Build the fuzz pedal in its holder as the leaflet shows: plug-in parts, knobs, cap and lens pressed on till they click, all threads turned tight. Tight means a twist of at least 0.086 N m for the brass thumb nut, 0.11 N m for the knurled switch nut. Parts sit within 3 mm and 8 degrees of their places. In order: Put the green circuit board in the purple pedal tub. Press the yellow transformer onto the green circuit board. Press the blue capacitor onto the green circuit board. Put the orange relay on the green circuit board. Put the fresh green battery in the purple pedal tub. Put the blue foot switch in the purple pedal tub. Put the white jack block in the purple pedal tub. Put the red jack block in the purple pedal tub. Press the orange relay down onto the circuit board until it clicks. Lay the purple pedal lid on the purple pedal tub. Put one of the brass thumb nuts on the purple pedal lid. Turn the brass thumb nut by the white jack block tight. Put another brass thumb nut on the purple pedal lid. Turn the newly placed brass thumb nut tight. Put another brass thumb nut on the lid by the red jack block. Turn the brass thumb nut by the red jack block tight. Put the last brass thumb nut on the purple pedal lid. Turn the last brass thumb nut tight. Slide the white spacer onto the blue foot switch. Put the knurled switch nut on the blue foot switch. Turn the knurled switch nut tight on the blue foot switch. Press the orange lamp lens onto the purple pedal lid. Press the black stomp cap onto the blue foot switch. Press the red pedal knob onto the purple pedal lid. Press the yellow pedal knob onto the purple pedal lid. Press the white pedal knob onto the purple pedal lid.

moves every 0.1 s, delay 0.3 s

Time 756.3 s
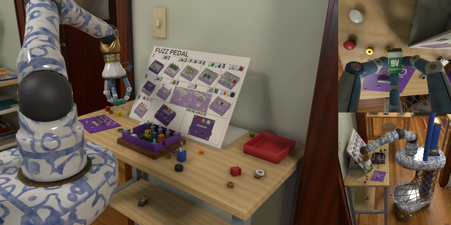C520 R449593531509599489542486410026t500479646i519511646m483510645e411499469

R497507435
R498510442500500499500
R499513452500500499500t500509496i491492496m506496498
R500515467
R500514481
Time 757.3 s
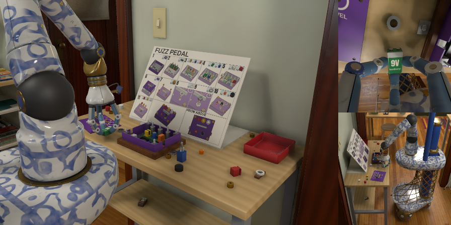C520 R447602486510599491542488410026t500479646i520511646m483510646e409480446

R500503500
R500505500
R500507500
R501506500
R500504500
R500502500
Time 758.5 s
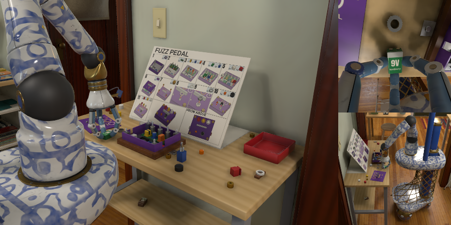C520 R447605486510599491542488410026t500479646i520511646m483510646e409481449

Rt500498500i502501500m498501500
Rt500498500i502501500m498501500
Rt500494500i505502500m494503500
Rt500493500i505503500m493504501
hold
hold
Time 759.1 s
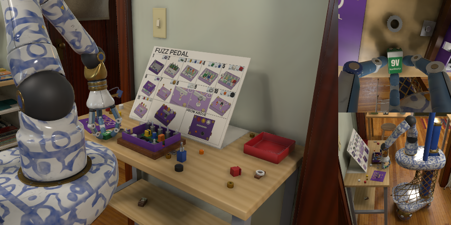C520 R447605486510599491542488410033t500476646i523513647m480511646e409481449

Rm498501500
hold
hold
R500492500500500501500
R501484501497500504500
R503478503490501512500
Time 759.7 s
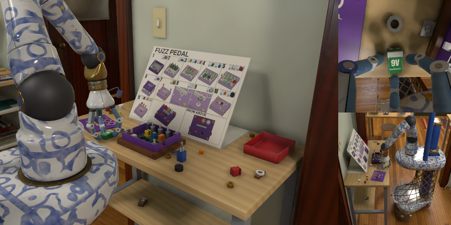C520 R447605486510599491542488410046t500469646i527516647m473515647e409481449

R506477506483502520500
R508487507480502524500
R507498507480502524500
R504503504487502516500
hold
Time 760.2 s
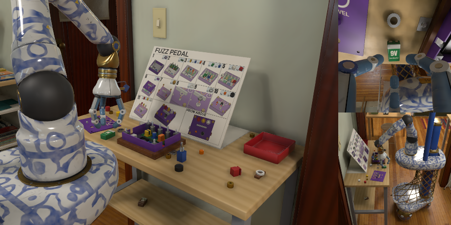C520 R448596488485594471544480412046t500469646i527516647m473515647e419484457

hold
hold
R500507501500499500500t500502500i498499500m502499500
R500513501t500504499i495497498m505497498
R500514501t500501500i498499500m501499500
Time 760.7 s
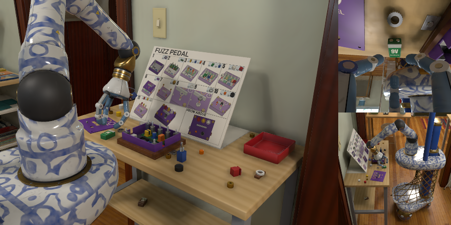C520 R449596489472587461546476414046t500469646i527516647m473515647e424490465

R501512500
R501509499m499501501
R500507500
hold
R500501500
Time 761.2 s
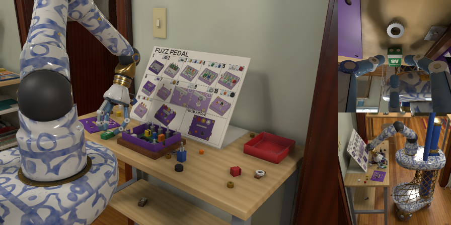C520 R449602489472587460546476415041t500471646i525514646m475514646e425493468

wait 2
Rt500502500i498499500m502499500
Rt500508500i496498500m504498500
Rt500510500i496498500m504498500
Rt500505500i496497500m504498500
Rt500503500i496497500m504497500
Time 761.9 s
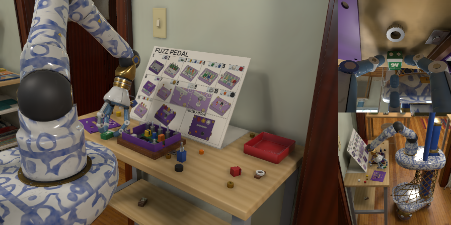C520 R449604489472587460546476415037t500474646i523514647m477514647e425494469

Rt500499500i500499500m504497500
Rt500504498i496497498m503498498
Rt500509497i491494496m508496496
Rt500513494i485491492m512493493
Rt500511495i486490492
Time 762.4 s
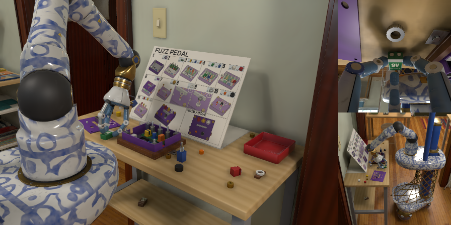C520 R449604489472587460546476415029t500478647i521512647m482510647e425494469

Rt500511496i486487493m507496497
Rt500510496i489486493m503499499
Ri490485494m501500500
hold
Ri492486494m499500501
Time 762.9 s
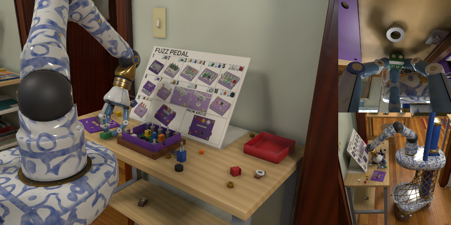C520 R449604489472587460546476415015t500482646i516515646m494503640e425494469

R500499500t500510496i492486494m498501501
R500496500t500509496i493486495m498501501
R500492500m498501501e496498497
R500487500i493487495
R500483500
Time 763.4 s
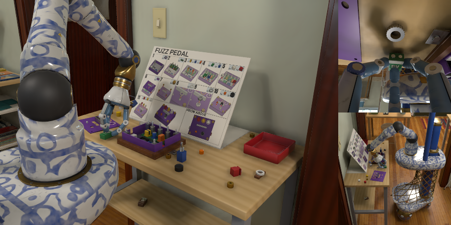C520 R449604489472587460546476415016t500481646i517514646m494504641e425494469

R500483499
R500486500
R500492500
hold
hold
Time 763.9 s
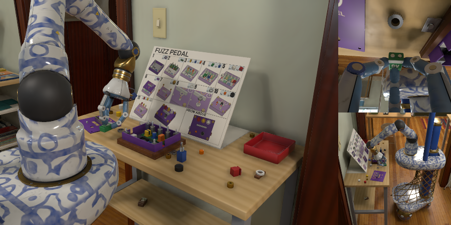C520 R449595489472588461546476415017t500481646i518513646m492504641e424490465

hold
R502490499i493486495
R507481496
R521476489500501501500
R537477482500503502500
R549487476499504503500
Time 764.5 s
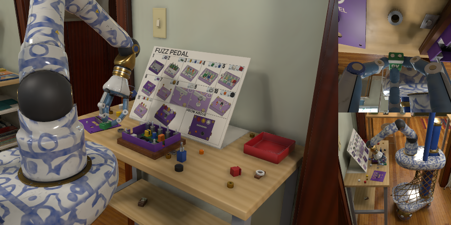C520 R449593489472587460547476415018t500481646i518513646m492504641e424489464

R553501474499504502500
R544518478499503502500
R530530485500502501500
R515530493500501500500
R504523497
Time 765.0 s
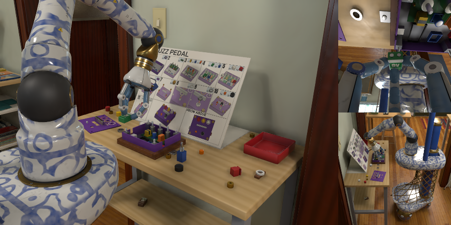C520 R469586479467586462543478412018t500481646i520511647m492504641e435486462

R500512500t499509496i491489494
R500504500
R500500500
Ri490488494
Rt499510496i489488494
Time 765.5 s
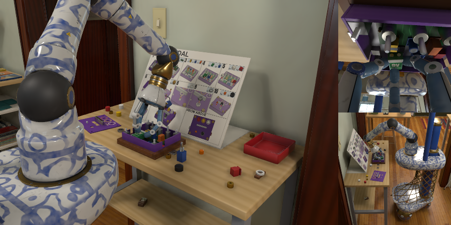C520 R477598475465586462541478411018t500481646i520512647m492504641e443494469

hold
R500500500499502499500
R499501500497506497500
R499503500496507496500
R499504500498504498500e496506506
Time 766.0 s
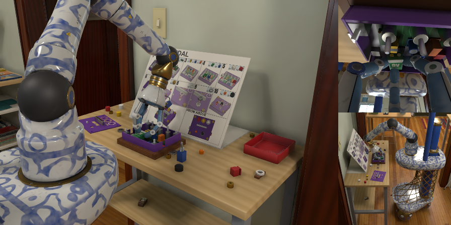C520 R477598475465586463541478411018t500481646i520512647m492504641e442493469

R500505500
R500505500
R500503500
hold
hold
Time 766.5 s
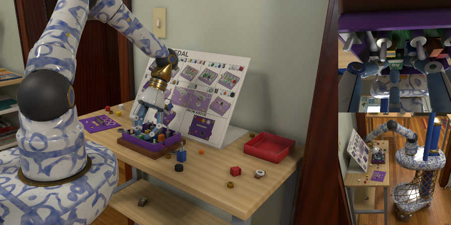C520 R477601475466586462533473410018t500481646i520512647m492504641e441496471

R500501499t500508496i491488494
R499501498m499501501
hold
R501500500t500509496i489488494
R502500501t500510496i487487493m502499499
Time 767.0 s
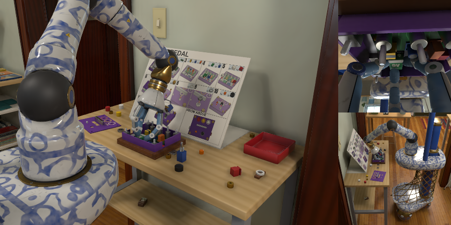C520 R477601475466586462533473410018t500481646i520512647m492505641e441496471

R502500502t500511495
R500500502
R499500502t500510496i488487493
R498500500
Rt500508496i489487493m499500500
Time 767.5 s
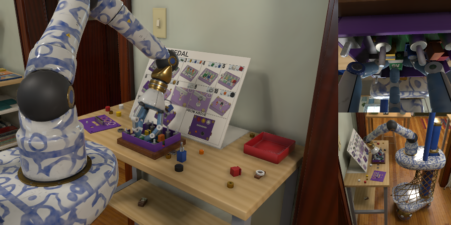C520 R477601475466586462533473410017t500482646i520512647m493504641e441496472

R500499499t500508497i490487494m498501501
Rt500507497i490488494
hold
hold
Rt500504498i495494497
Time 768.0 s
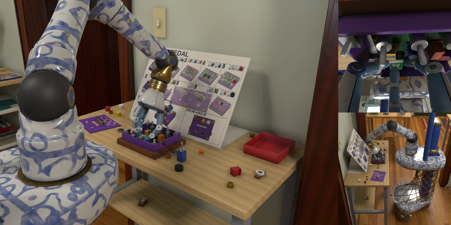C520 R477601475466586462533473410018t500481646i520512647m492504641e441496471

Rt500501500i499500500
Rt500499500i501500500
Rt500499500i502501500m498501500
Rt500498500
Rt500498499i502501499m497502500
Rt500495500i503501500m492505503
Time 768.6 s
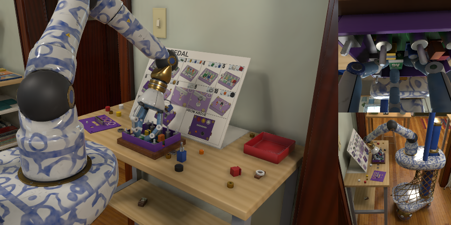C520 R477601475466586462533473410021t500480647i521513647m492505642e441496471

Ri502501500m490506504
Ri500499500m491505503
Ri499499500m494503502
Rt500498500m496502501
hold
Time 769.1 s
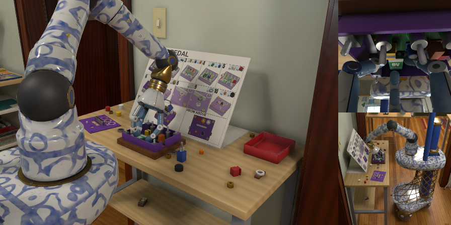C520 R477601475466586462533473410032t500475647i524514647m484509644e441496471

hold
hold
R500492500
R502484499500501499500t500498501
R509476491502503496500
R518473483504506492500t500501500
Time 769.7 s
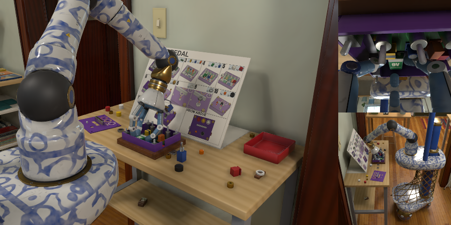C520 R477601475466586462533473410036t500474646i523514647m478513646e441496471

R529476472507511487500
R538482465510514483500
R542489461512516482500
R541496461512516483500
R536502466511514486500
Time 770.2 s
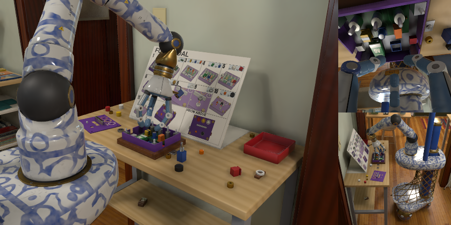C520 R490588465478595477514479403037t500474647i523514647m478513646e440482457

R530505472509512488500
R520508481506508491500
R512509488504505495500
R506506495
hold
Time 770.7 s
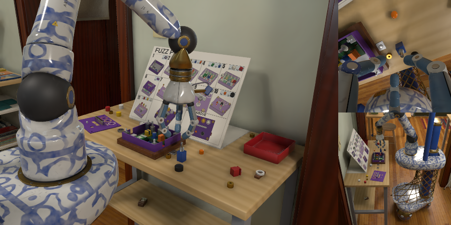C520 R508589449498600499487498401037t500474647i523514647m478513646e446475445

R500500500
R500500500500500499500
hold
R500500500
Rt500503500i497498500m502499501
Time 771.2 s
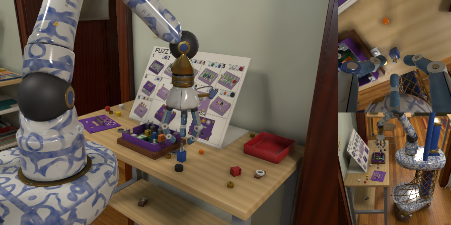C520 R510591448500600500485500401037t500474647i523514647m478513646e448475445

Rt500505500i495497500m503498501
Rt500505500m504498500
Rt500503499i496498498m504498498
Rt500510496i488493494m513493494
Rt500502499i497498499m503498499
Rt500506498i493496497m507496497
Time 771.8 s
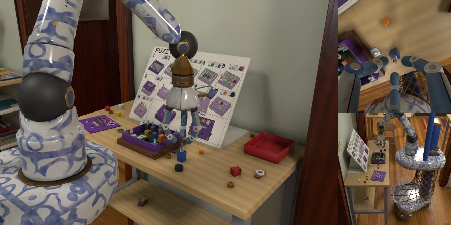C520 R510591448500600500485500401027t500479646i518511646m481511646e448475445

Rt500496502i505503503m495503503
R500501500
R500507500
R500512500
R500513500500501500500
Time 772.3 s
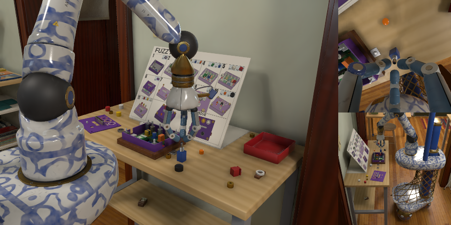C520 R510591448500600500485500401017t500483645i514508645m486508645e448475445

R500512500
R500510500
R500507499
hold
R500501500
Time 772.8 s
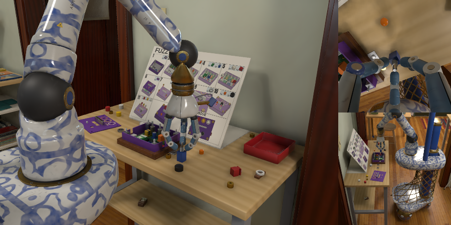C520 R510597448500600500484500401023t500480646i517510646m483510646e451478449

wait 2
Rt500502500i498499500m502499500
Rt500504500i496498500m504498500
Rt500504500
Rt500504500i496498500m504498500
Rt500504500i496498500m504497500
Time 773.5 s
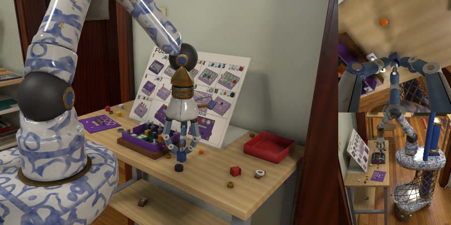C520 R510598448500600500484500401022t500482646i516509646m484510646e452478449

Rt500504500i496498500m504497500
Rt500504500i496497500m504497500
Rt500502499i497498498m504498498
Rt500508495i489493493m512493492
Rt500513492i483490488m519490487
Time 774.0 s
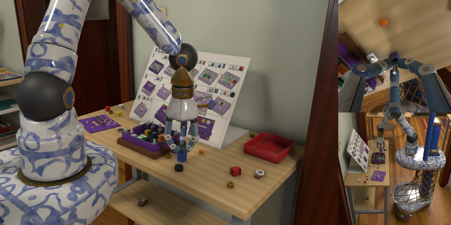C520 R510598448500600500484500401011t500487647i511507647m488507647e452478449

Rt500510494i486492491m515492490
hold
Rt500509496
hold
hold
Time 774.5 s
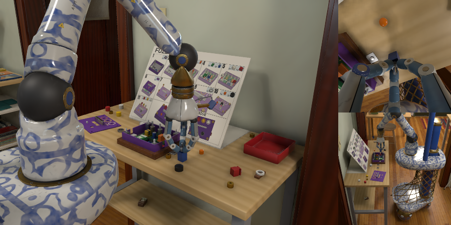C520 R510598448500600500484500401009t500489645i511507646m488506647e452478449

R500491500
R498481502
R488470509499499500500e474489488
R478466517498497501500t500510495i485490490m518491489e465487484
R465473527497496501500t500512493i483489488m519490487e463490484
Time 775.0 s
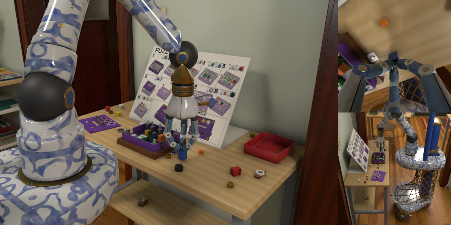C520 R509594448500600500484500401009t500489645i510507646m488506647e449476447

R457486533497496502500t500513493i481487487m521489486e465495490
R458502532497496502500i482488488
R465514526497496502500m518492489
R478519517
R490518508500499501500
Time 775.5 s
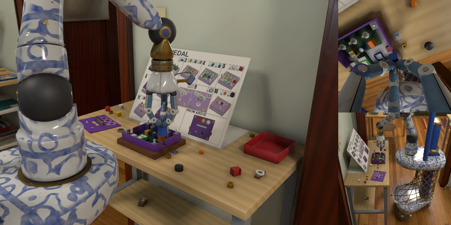C520 R491584462499600496491496401006t500490645i509507646m490504645e431472441

R497511502
hold
R499500500t500511494i485490490m516493491
Rt500508495i488492492m513495493
hold
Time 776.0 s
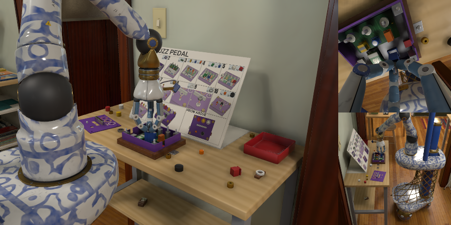C520 R485591466498600494493494400006t500490645i509507646m490504645e429475446

hold
R500501500500496499500t500509496
R500503500500493498500
R500505500
R500507499
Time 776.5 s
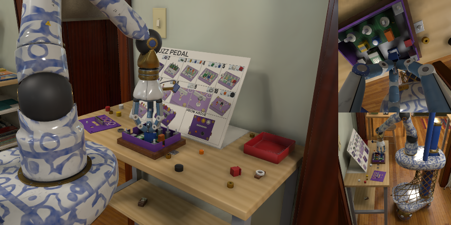C520 R485591466498600494494494400006t500489645i509507646m490504646e429475446

R501508500
R500507500
R500506500
R500505500
hold
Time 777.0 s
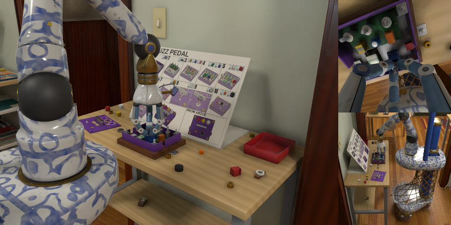C520 R485595466500600494499494400006t500490645i509507646m490504646e430476448

Rt500510495i487491492
Rt500511494i485489490m515493491
Rt500513493i483488489m517492490
Rt500510494i487491491m514493492
Rt500503499i495497498m505498498
Rt500499500i501500500m499500500
Rt500498500i501501500m499501500
Rt500498500i502501500m498501500
Rt500497500i502501500m498501500
Rt500494501i505502500m495504500
Rt500492501m494505500
Rt500491502m494505501
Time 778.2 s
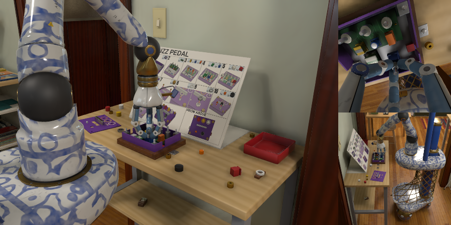C520 R485596466500600494499494400010t500488645i512508646m488505646e431476449

Rt500493502i502501500m498502501
Rt500499501
hold
hold
Rt500501500
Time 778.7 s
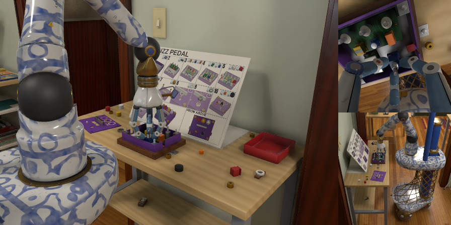C520 R485597466500600494499494400025t500479647i517510646m482510646e431477449

hold
R500498500500499500500t500497500i503501500m498502500
R500491501500497500500
R499482504501492500500
R497479515501476501500
R495480525501459502500
R495485530500450502500
R494490531501448502500
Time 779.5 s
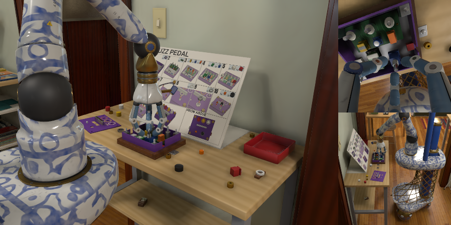C520 R485591468500600495510495401029t500477647i519511646m481511647e430473443

R494495532501448502500
R494498532501448502500
R494500532501448502500
R494502532502448502500
R494505531502448502500
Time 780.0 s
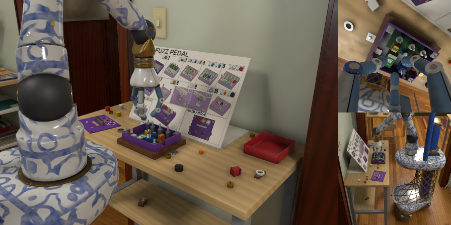C520 R481585483501600496581497441030t500477647i520511646m481512647e433472442

R494508531502448501500e507509516
R494513531502449501500
R494518529502453501500
R497520520501466500500
R499519511501481500500
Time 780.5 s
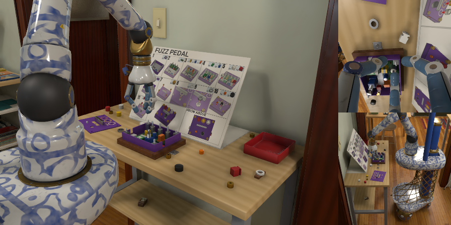C520 R477588502500600499590500544030t500477647i520511646m480512647e438478451

R499512504501493500500
hold
R500500499501500500500
hold
hold
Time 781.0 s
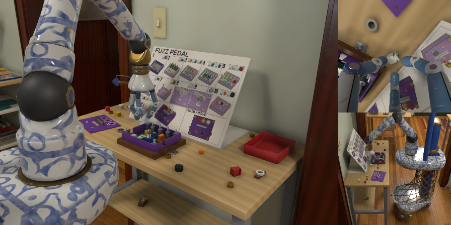C520 R476597510500600500563500578030t500477647i520511646m480512647e441482457

R500506500
R500512500500501500500
R500514500
R500512499
R500509499
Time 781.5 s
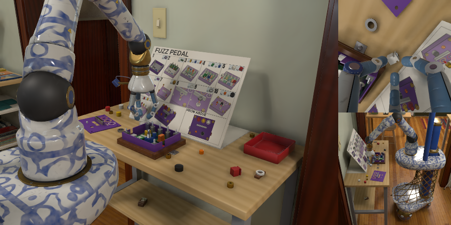C520 R476599509500600501563500578030t500477647i520511646m480512647e442483458

R500507500
R500504500
hold
hold
Rt500503500i499499500m502498500
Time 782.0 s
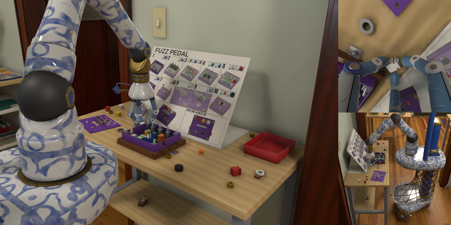C520 R476604509500600500563500577030t500477647i520511646m480512647e443485460

Rt500505500i497498500m504497500
Rt500505500
Rt500505500i497498500m504498500
Rt500505500i497498501m505498500
Rt500500499i496498501m500500499
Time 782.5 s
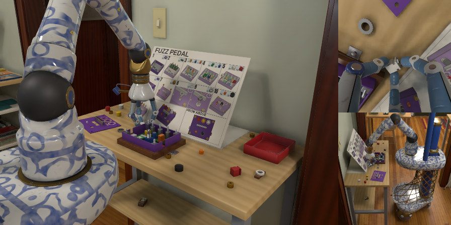C520 R476604509500600501563500577023t500481647i518510646m483510647e443485460

Rt500503499i498499499m503497498
Rt500506497i494497496m507495496
Rt500507497i494497496m508495496
Rt500505498i496497497m507496497
hold
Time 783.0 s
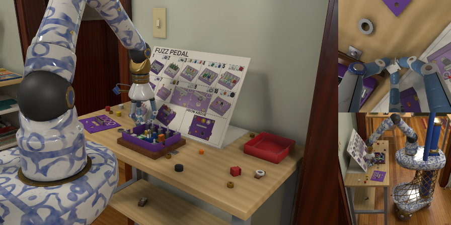C520 R476604509500600501563500577020t500483647i516509647m484509647e443485460

hold
R500492499i496498498m506495497
R500483498500499500500
R498474490500495500500
R495469480499489500500
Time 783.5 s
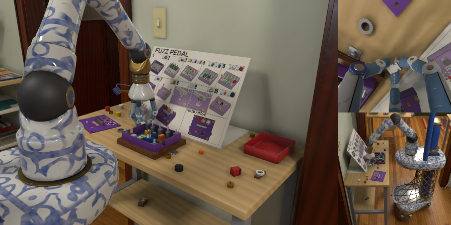C520 R476604509500600500563500577019t500483647i516508646m485509646e443485460

R491472465499481500500t500505498i495498498
R488480454499475500500t500506498i494497498m507494497
R489492454499476500500t500507497m508494496
R491502461499480500500i494496497
R493510475498486500500
